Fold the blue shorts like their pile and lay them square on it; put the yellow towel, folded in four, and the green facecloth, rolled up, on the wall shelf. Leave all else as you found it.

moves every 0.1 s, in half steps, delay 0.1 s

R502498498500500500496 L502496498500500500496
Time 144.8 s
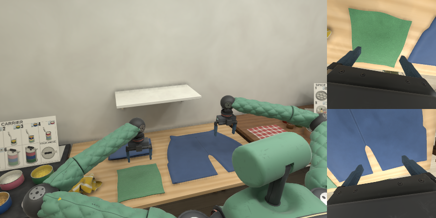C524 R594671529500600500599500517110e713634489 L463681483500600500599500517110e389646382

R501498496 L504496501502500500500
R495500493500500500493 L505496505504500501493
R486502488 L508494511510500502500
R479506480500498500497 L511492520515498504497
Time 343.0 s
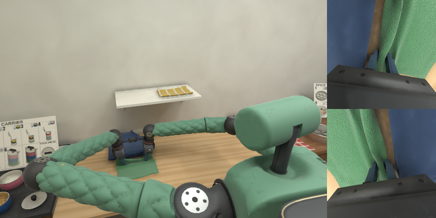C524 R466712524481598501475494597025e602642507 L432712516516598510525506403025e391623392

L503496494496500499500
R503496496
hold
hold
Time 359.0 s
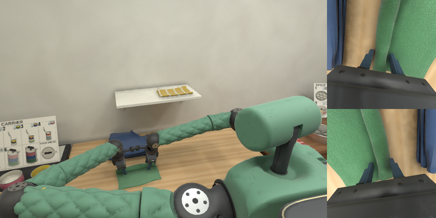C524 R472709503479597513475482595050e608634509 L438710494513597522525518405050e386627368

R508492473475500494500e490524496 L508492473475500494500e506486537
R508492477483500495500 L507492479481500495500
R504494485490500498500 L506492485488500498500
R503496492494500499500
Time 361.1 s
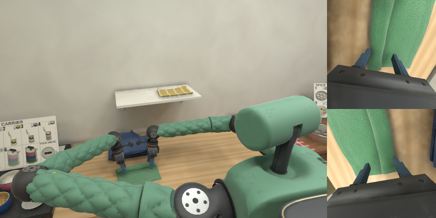C524 R475709504486598482475514596066e609642509 L437710493521597490525484404060e388624381

R504512499494500499500 L501508496496500499500
R502504498 L503502496496500499500
R502502498498500500495 L505498497498500500495
R503502496 Le505494521
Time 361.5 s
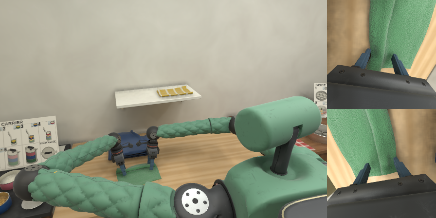C524 R475711503487597480475517595066e608643509 L437711493522597487525482405055e389624383

R503502496500500500489 L502498498498500500495
R503502494
R503502494500500500494 L501500496498500500495
R503500494
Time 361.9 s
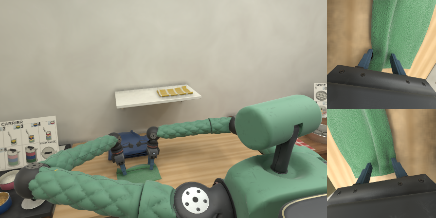C524 R475711503487597480475516595049e609643509 L437711493522597486525481405045e389623384

R503500494 L503496496
R503500494498500500495 L503496496500500500496
hold
R503500496500500500494 L502498498500500502495
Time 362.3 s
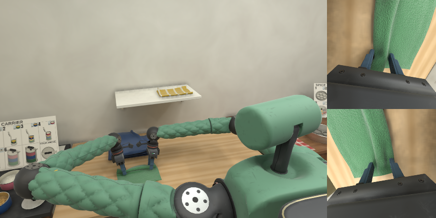C524 R475711503487597479475517595045e609643509 L437711492522596486524480405041e389623383

R503500496504500501500 L502496498504500503500
R503498496508500501494 L502494498510500504495
R501498496514500504500 L502494498518500503500
R500496498521500505495 L502494498523500506496
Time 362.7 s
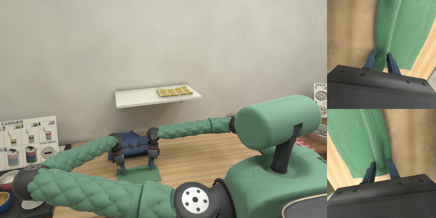C524 R475711503486598483475513596033e609642509 L437711493521597490525485404032e388623382

R502494498525500506500 L500492498527500506500
R502492498527500506497 L502492498529500507497
R502492500529500507500 L502494498531500507500
R502494498531502507497 L502494498531498509497
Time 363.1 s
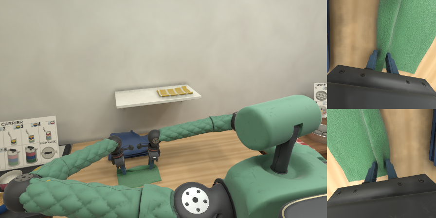C524 R475711502482598501475494597025e610637510 L437711493516598509525505403025e387626373

R502494498531502509500 L502494498531498509500
R504492499531500509497 L502494498529500507497
R502492498531500507500e486474496 L502494498529500507500
R503494496531500507497 L502492498529500507497e499514465
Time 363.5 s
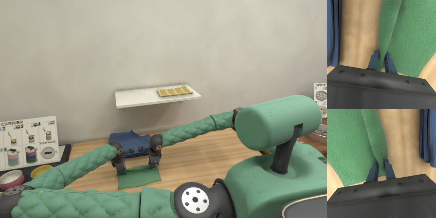C524 R475710502476594523476471593019e611631510 L437710493510595530525527407019e386629363

R501494496531500507500 L501492496531500507500e499506465
R502488498533498507500 L502490498531502507500
R505498495531500507500 L503498496531502509500
R503494496531500507497 L503494496531500509497
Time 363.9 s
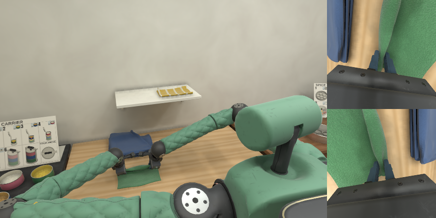C524 R475709502471585544478450584016e609624509 L437709492506586550522548415016e386631353

R501494496531500507496 L503494496531500507496
R503492496531500507500 L503494496531500507500
R503494494529500509500 L503494494531500507500
R503494494527500508500 L503492494531500507500
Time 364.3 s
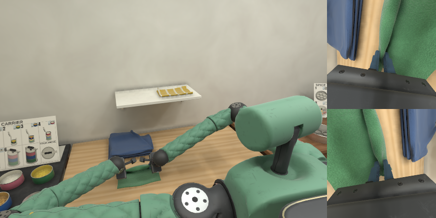C524 R476708502466570563482430569013e604622508 L437708492500572570518569430013e387635343

R503496494525500506500 L503494494527500506500
R503494496522500503500 L503494496523500506500
R505496497516500503500 L503496496517500505500
R503496496512500504500 L505496497512500504500
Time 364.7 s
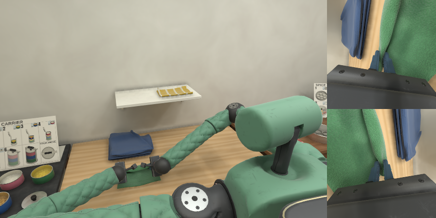C524 R476708501464559572484420558013e602623507 L437708491498560580515579441013e387636339

L504496499506500501500
L502496498
hold
hold
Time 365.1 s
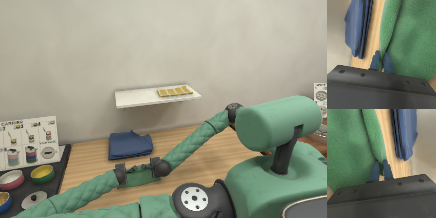C524 R476708501463556574486418555013e601623507 L438708491497557582515582444013e387636338

R502498498496500499503 L502498498496500499503
R503500496490500496507 L502498498490500498506
R505500495483500495500e502504500 L503500496482500497500
R503500492477500494505 L503500492476500496512
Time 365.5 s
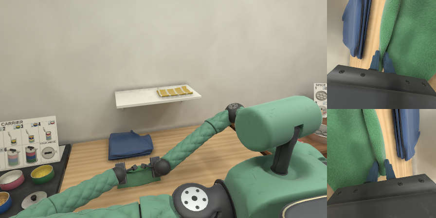C524 R476708500464560571484421559020e601623507 L438708491498561579516579440019e387636338

R503498492471500493500 L504500490473500494500
R504500490469500493506 L504502490469500493505
R504498490469500493500 L504500490467500493500
R504500488469500493506e512512504 L504500488469500493508
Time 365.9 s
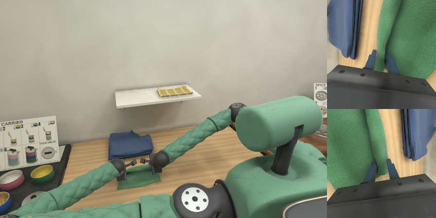C524 R476709499468577556480437575030e606624509 L438709489502577564519563424029e387635343

R504494486469500493500e512510504 L506494487469500491500
R504490485469500493508e510512504 L504492485467498491507
R504482485469500493500e508510501 L506484485467500493500
R505480483469500493500e506512501 L509480481469500493500e498494538
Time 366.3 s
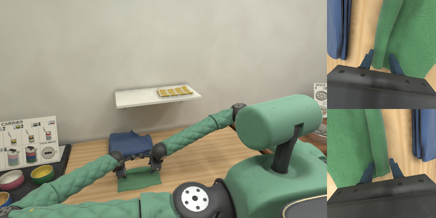C524 R477707496472589537477457587044e609624509 L439707487507589545523543412043e386632348

R506480477469500493500e502518500 L510478477469500493500e499490534
R504474472469500493500e498516500 L510474473471500493500e501480535
R508484463469500493500 L514482466469500493500
R508484461471500493497 L514484462471500493500
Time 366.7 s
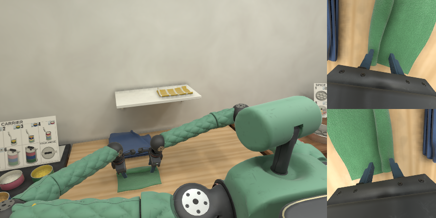C524 R477704492477596518476476594044e611625510 L440704482511596527524524406043e386631352

R506490460475500494497 L514490462473500494500
R504496460479500495500 L514496462477500494497
R502506462483500495500 L514504466483500495500
R503510466486500496500 L513510470486500498500
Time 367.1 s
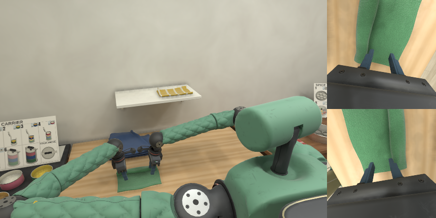C524 R478703484482598501475494597041e611630510 L443703475516598510525506403042e386630354

R502510476492500499500 L510510477492500499500
R503508484496500499500 L508506487496500499500
L505502493
hold
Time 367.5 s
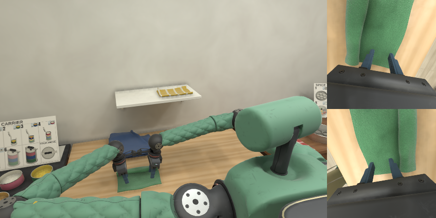C524 R479706479483598496475500597041e610634510 L445706471517598505525500403040e386631354

hold
hold
R503498494e492502499 L503498494
R504502488500500500497e490504498 L504500490500500500497e499498504
R505506483e492508499 L505504483
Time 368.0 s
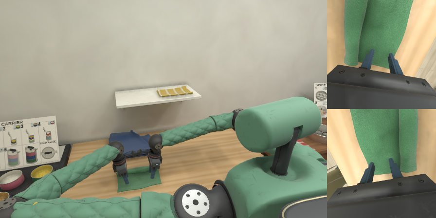C524 R479706479483599496475500597038e610633510 L445706470517598504525500403037e386632353

R505506479 L507506481e500496498
R508516477 L508514477
R505510481 L507510481
R507520481 L507520481
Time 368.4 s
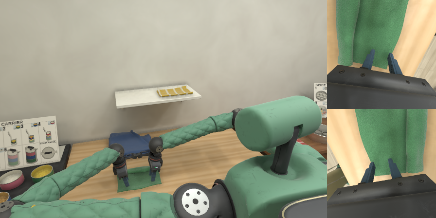C524 R479708475483598496475499597038e609633510 L446708466517598505525500403037e386631351

R506516485 L504518485
R506514489 L504514488
R503510492 L503510492
L503502496500500500497
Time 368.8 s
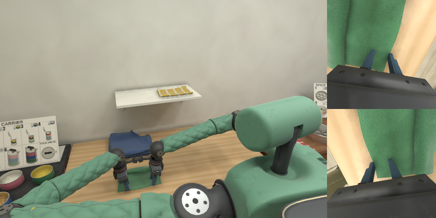C524 R480713472483599496475500597038e609636510 L446712464517598505525500403037e386633349

R502500498500500500497 L503500496
R502498498500500500492 L503500496500500500493
hold
L502500498500500500497
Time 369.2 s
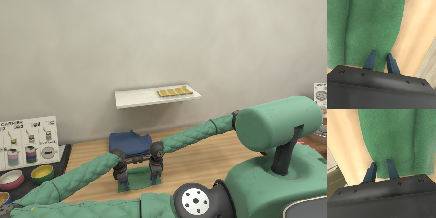C524 R480713472483599496475500597030e609636510 L446712464517598505525500403030e386633348

hold
R500498498500500502494 L502500498500500500496
hold
R502498498500500500500
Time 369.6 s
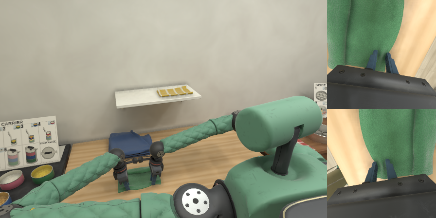C524 R480713472483598496475500597024e609636510 L446712464517598505525500403024e386633348

R502498498500500500494 L502500498498500500494
hold
L502500498500500500500
hold
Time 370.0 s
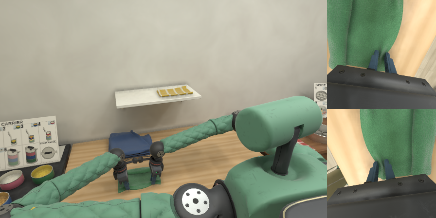C524 R480713472483598496475500597018e609636510 L446712464517598504525500403018e386633349

R502498500500500500494 L502500498500500500494
hold
hold
hold
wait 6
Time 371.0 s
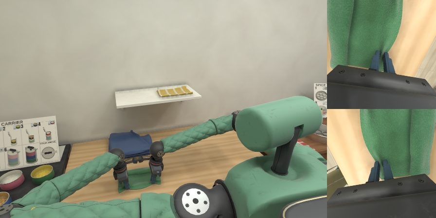C524 R480713472483598496475500597012e609636510 L446712464517598504525500403012e386633349

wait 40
R500500498500500500496 L502500498500500500496
hold
R502498498500500500496 L502500498500500500496
L502500498500500500497
R502498498500500500495
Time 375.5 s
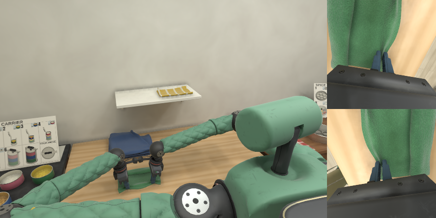C524 R480713472483598496475500597007e609636510 L446712464517598504525500403008e386633349

hold
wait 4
L503500496500500500490
hold
hold
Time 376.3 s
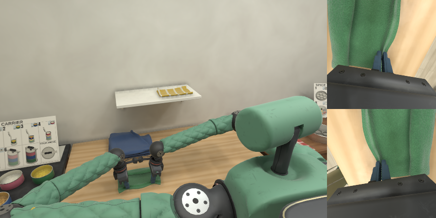C524 R480713472483598495475500597004e609636510 L446712464517598504525500403004e386633349

hold
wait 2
R502496498504500501500 L502494498502500500500
R502490498506500503500 L502490500506500501500
R500482500510500504500 L502482502510500502500
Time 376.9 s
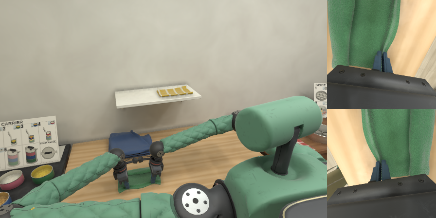C524 R480712472483598497475499597004e609635510 L446712464517598505525501403004e386633348

R499474504514500504500 L501474504514500504500
R499468508518500503500 L498466510517500505500
R500468510520500503500 L498462512519500505500
R497466516519500505500 L497460516517500505500
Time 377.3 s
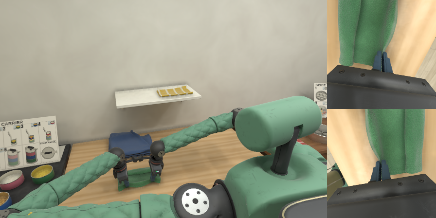C524 R480708473481598505475491596004e609631509 L446708465515598513525509404004e386634344

R497466518515500504500 L497462520515500504500
R497468520 L497466522510500502500
R497472520 L497468522
R497474520 L496472524500500500500
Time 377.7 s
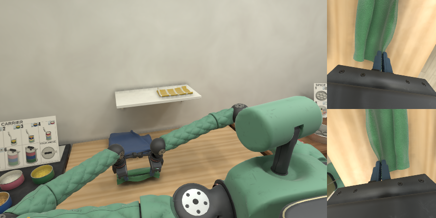C524 R479702477478596515476480595004e608624509 L445701469512596523525520405004e387634342

R497476522498500500500 L496474526496500499500
R496478524494500499500 L494476525494500499500
R494482525492500499500 L494478527492500499500
R494486525488500498500 L496484528488500498500
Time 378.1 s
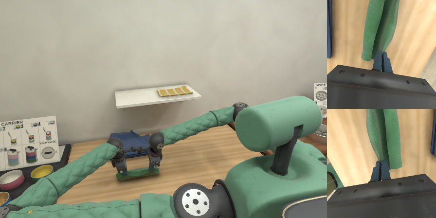C524 R478697482479597512475483595004e609623509 L443696474513597521525517405004e386632348

R496488526485500496500 L495486530484500497500e502472565
R496492526481500495500 L495490530481500495500e501472569
R496492524478500497500 L493490529479500495500
R496496524478500497500 L494496525477500494500
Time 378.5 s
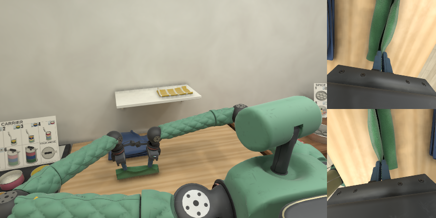C524 R476696488482598500475495597004e610628510 L442694482516598509525504403004e386626362

R496500524477500494500e484534497 L496498528476500496500
R495504521475500494500 L496504526475500494500
R495504521475500494500 L496508526475500494500
R497508520475500494500 L494510523475500494500
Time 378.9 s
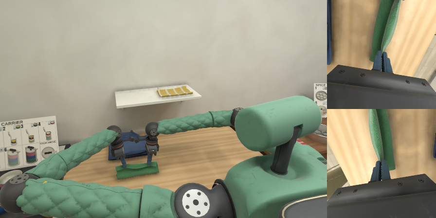C524 R474696493486598485475511596004e609632509 L440694487520598494525489404004e387623372

R497510518473500494500 L494512523473500494500
R497514516473500494500 L495514519473500494500
R498516514475500494500 L497518518474500496500
R498514510479500495500e467534489 L498520512478500497500e518496568
